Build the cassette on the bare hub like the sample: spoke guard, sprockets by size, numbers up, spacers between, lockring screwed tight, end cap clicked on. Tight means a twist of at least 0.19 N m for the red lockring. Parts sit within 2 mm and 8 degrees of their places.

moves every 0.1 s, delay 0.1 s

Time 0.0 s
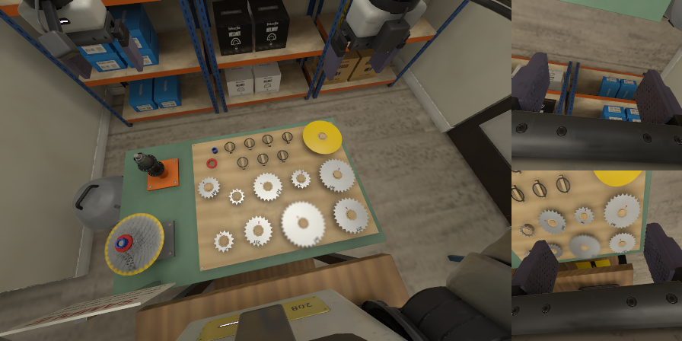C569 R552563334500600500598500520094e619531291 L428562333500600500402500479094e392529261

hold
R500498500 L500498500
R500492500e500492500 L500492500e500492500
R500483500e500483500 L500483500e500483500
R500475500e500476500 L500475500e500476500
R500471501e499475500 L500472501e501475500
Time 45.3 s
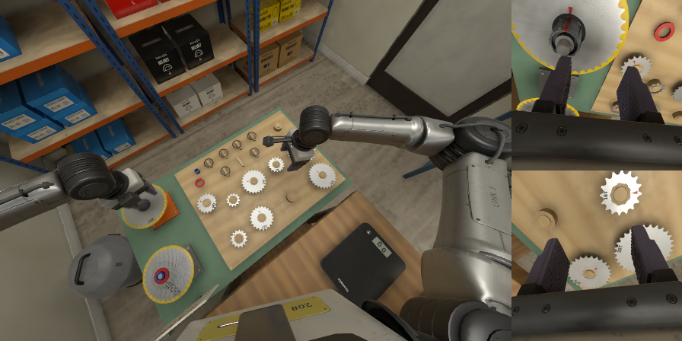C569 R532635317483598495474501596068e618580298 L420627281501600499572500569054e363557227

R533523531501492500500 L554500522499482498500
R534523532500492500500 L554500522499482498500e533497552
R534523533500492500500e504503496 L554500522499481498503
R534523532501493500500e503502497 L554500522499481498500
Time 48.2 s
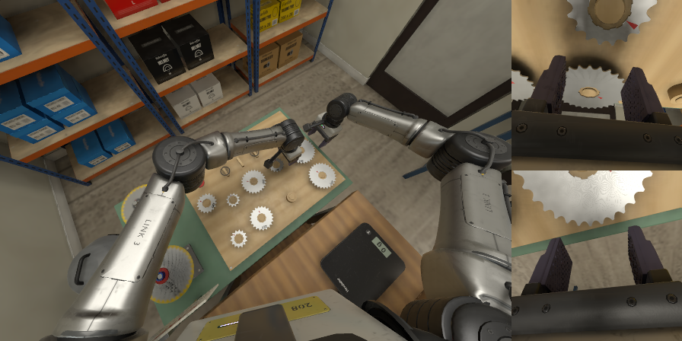C569 R567659351485598490447500585062e621586294 L535658331515598509448500585062e461585288

R499517499 L500518499
R500516499 L500516500
R498512499501500501500 L502512501501500500500
R497508499 L503508502
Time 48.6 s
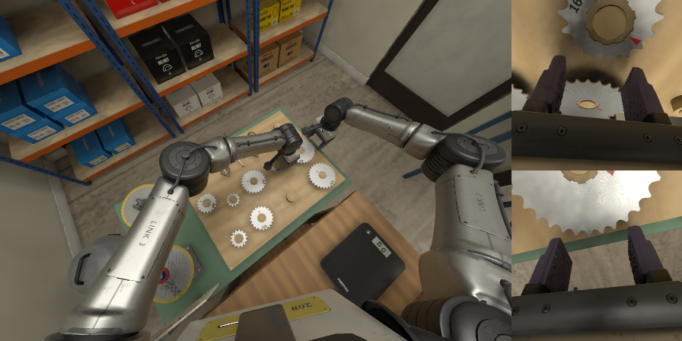C569 R567664351486598490448501585062e619589294 L535664331515599509448500585062e463590287

R496503498 L504503502
R496501498 L504501503
R496500498 L504500502
R496499498 L504499501
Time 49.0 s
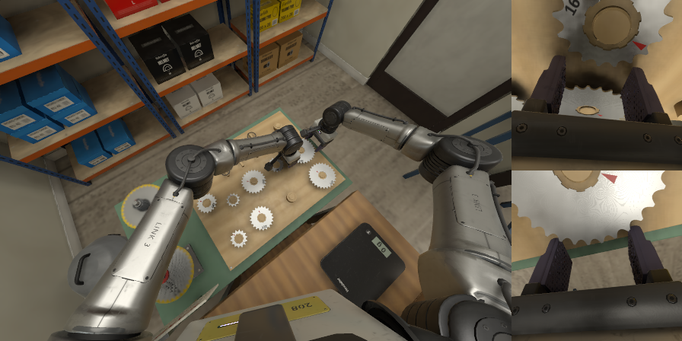C569 R566667350485599491448499585063e619590294 L536667332514599509448500585062e465591286

R496493498 L503492501
R496486498 L503485501
R496482499e503488502 L503480502
R496482499e503490501 L503481502
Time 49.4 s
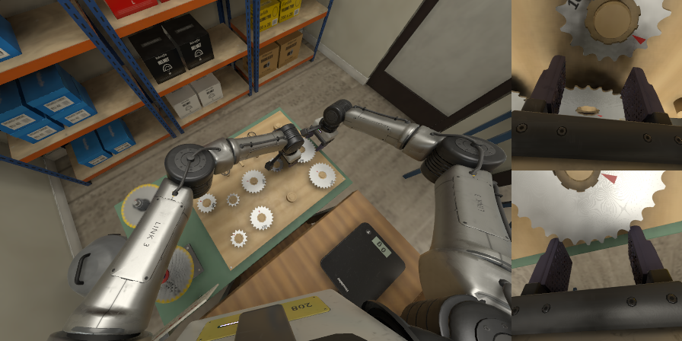C569 R566664350485599492448499585063e620589294 L536664332514599509448500585062e465590287

R496488498e502495500 L503487501
Re500498501
hold
hold
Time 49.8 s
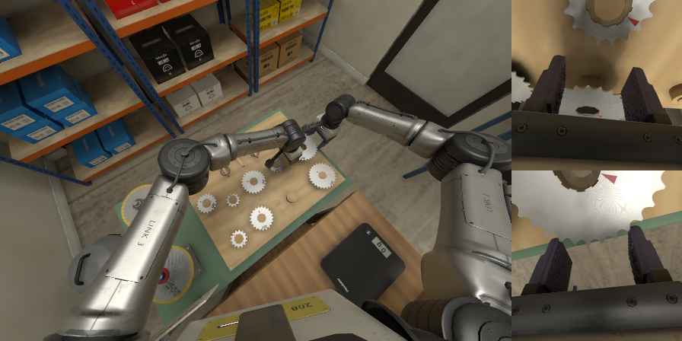C569 R566659350485599492448499585063e621586294 L536660332514599509448499585062e463587288

hold
R488495496499499501500 L496494498500498499500e493492503
R478491493499497501500 L487490494500497499500
R464485490500496501500 L474484490501496499500
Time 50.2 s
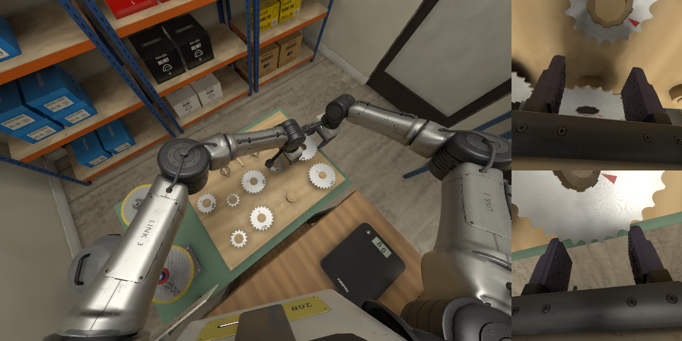C569 R565659350486599491447500585063e621585294 L535659331514599509447500585062e462586288

R455482487500495501500 L466480487501495499500
R450479485499494501500 L461478483500494499500
R448478484499494501500 L460477482500494499500e451476500
R448477484499494501500 L459476483500494499500e452476497
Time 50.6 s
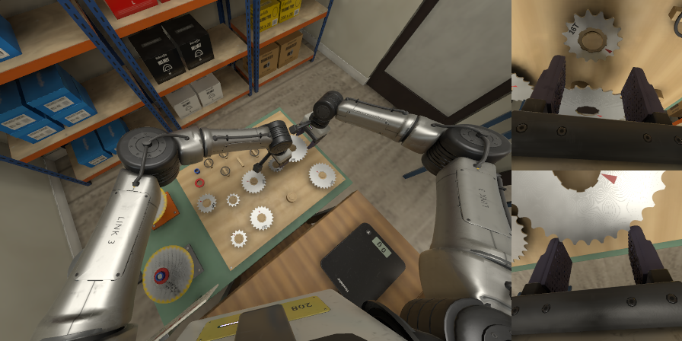C569 R551652346486599491442500582063e616584298 L522652325513599510442499581062e445579290

R447478484499494501500 L459476483500494499500e453476494
R447478484499494501500 L458476483500494499500e454480491
R447478483499494501500 L459476482500494499500e454481488
R448477483499494501500 L459476482500494498500e454481486
